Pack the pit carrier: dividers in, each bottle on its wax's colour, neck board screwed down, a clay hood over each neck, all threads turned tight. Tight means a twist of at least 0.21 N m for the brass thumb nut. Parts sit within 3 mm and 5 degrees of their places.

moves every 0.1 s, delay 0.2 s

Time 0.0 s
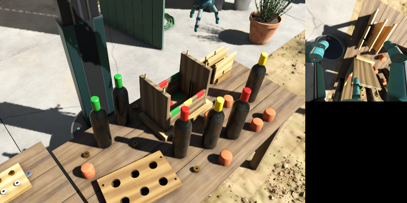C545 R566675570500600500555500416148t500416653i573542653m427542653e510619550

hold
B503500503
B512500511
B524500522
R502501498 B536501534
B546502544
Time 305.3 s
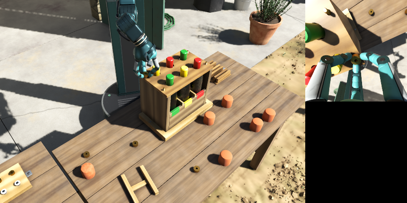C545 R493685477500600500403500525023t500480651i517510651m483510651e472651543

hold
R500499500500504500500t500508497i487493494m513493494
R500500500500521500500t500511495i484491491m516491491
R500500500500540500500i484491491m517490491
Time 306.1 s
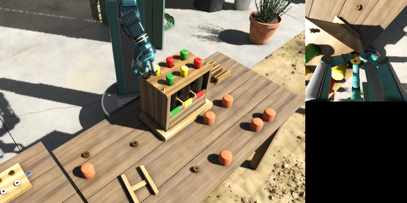C545 R493685477500600501440500580021t500480651i516509651m484509651e475657550

R500500499500488500500
R500500500500460500500
R500500499500446500500
R500500499500447500500t500500501
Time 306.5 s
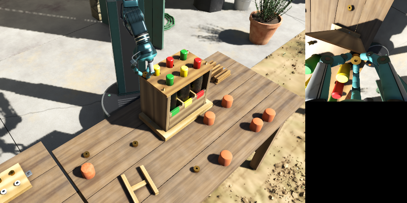C545 R493685477500600500432500574025t500478651i518510651m483510651e474656549

R500500500500461500500t500507497i490494495m511494495
R500500500500480500500t500514493i481489489m520488488
R499500500501511500500t500516492i478487487m523486486
R499499500501539500500t500509496i485491492m516491492
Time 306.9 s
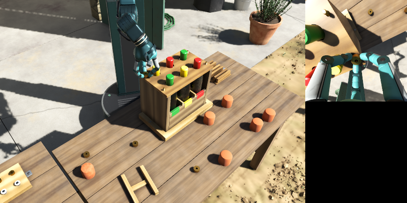C545 R493686477500600500404500526022t500481650i517510651m483510651e472651543

R499499500500554500500t500507497i487493493m514492493
R499499500499553500500t500505498i490494495m510494495
R499499500499539499500t500502499i496498498m504498498
R500499500500520500500t500500499i501500500m500500499
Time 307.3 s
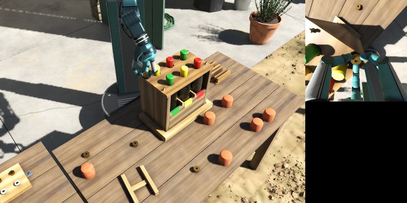C545 R493686477500600500439500580021t500481650i516509651m483510651e475657550

R500500500500488500500
R499500500500460500500m501500500
R499500500500447500500t500501500
R500500500500447500500t500498502
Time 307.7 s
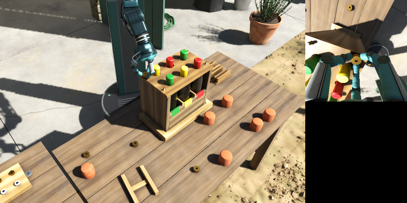C545 R493686477500600500432500574025t500480650i518510651m482510651e474656549

R501500500500460500500t500506498i489494495m511494494
R500500500500480499500t500515493i480488488m521488487
R500499500500512500500t500518491i478487487m523487486
R500499500500540500500t500511495i485491492m515491492
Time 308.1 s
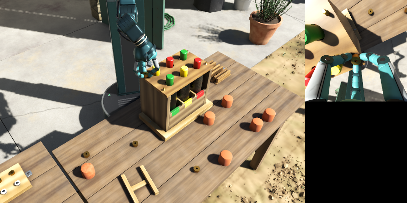C545 R493686477500600500403500526022t500480650i516509650m483510651e472651543

R500499501500553500500t500510495i487492493
R500499501500553500500t500507497i490494495m511494495
R500499500500540500500t500503499i496498498m504498498
R500499500499520500500t500500499i500500499m499500500
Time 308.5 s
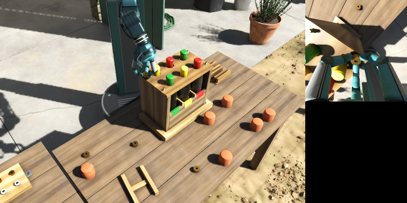C545 R493686477500600501439500580021t500480650i516509650m483510651e475657549

R500499500499488500500t500500499i500500499
R500499501500460500500i499500500
R499500500500447500500t500501500
R500500499500447500500t500498502i500500501
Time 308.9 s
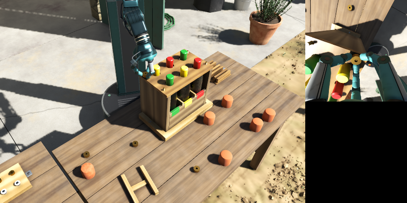C545 R493685477500600500432500574025t500479650i518510650m482510651e474656549

R501500499500461500500t500506498i490494495m511494495
R501500500500480499500t500515493i480489488m521488488
R500500500500512500500t500517491i478487486m524486485
R500499500500540500500t500510495i485491491m517490491
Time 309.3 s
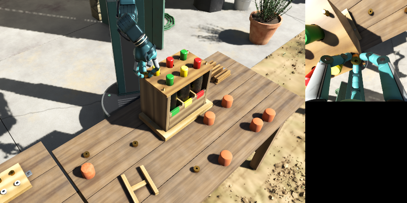C545 R493686477500600500403500526022t500480650i516509650m484510651e472651543

R500499501500553500500t500509496i486492492m516491491
R500499501500553500500t500507497i490494495m512493494
R500499500500540500500t500503499i496498498m504498498
R500499500499520500500t500500499i501500500m500500499
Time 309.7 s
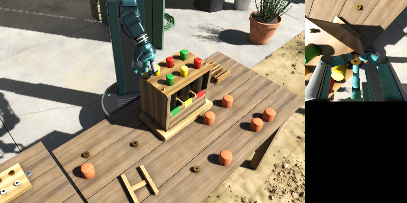C545 R493686477500600501439500579021t500480650i516509650m484509651e475657549

R500499501499488500500m501500500
R501500501500461501500i499500500
R500500500500447501500t500501500
R500500499500447500500t500498501i499500500m501500500
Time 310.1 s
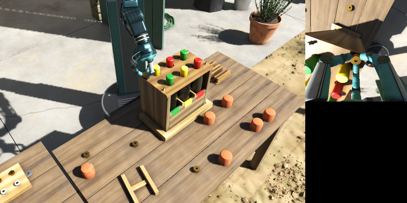C545 R493686477500600500432500574024t500479650i518510651m482510651e474656549

R500499499500463499500t500505499i489494495m511494495
R500499500500480499500t500514494i479488488m521488488
R500500500t500521490i472484481m528484481
R500500500500501500500
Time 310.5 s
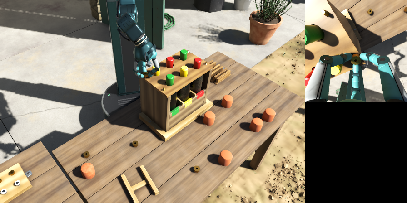C545 R493686477500600500404500527022t500480650i516509651m484509651e472651543

R500499500500517500500t500518490i474485482
R500499501500533500500
R500499501500542500500
R501499500500541500500
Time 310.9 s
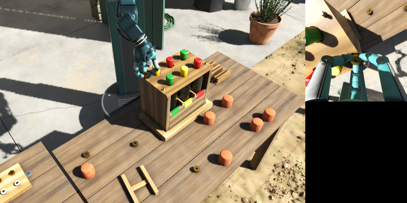C545 R493686477500600500412500547020t500481650i516509650m484509651e472653546

R501499500500526500500
R501499499499510500500
Rt500520490i476486483m524486483
hold
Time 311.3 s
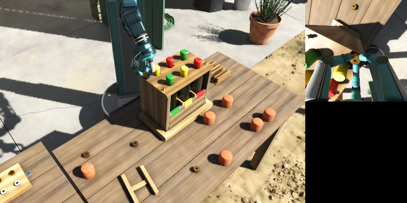C545 R492686477500600500436500577019t500479650i515509650m486508650e474657550

R501499498500503500500
R501499498500512500500
R501499498500521500500
R501499498500517500500
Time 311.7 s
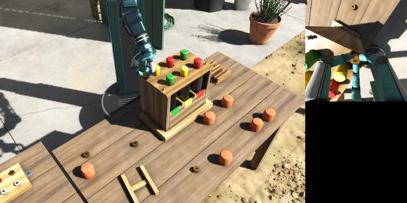C545 R492686477500600500442500581019t500479650i515508650m485508650e475657550

hold
hold
Rt500516492i482489489m518489488
Rt500506498i494496497m507496497
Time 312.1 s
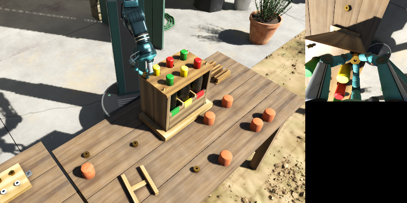C545 R493686477500600500454500589019t500479650i515508650m485508650e476658551

R501499498500497500500t500499500i501500500m499500500
R501500498500480500500t500499500
R501500498500461500500
R500500499500451500500
R500500499500451500500m502499499
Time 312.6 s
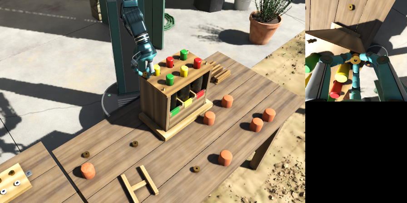C545 R493685477500600500431500573024t500478651i517510651m483510651e474656549

R500500499500464499500t500510496i486492493m514492493
R500500499500478499500t500519491i476486485m525485484
Rt500521490i472484481m529483480
R501499499500500500500m527484481
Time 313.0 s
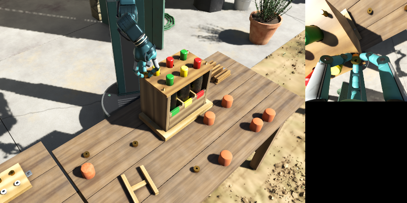C545 R493686477500600500404500528021t500480650i516509650m484509651e472651543

R501499499500517500500i474485482
R501499499500533500500
R501499499500542500500
R500499499499542500500
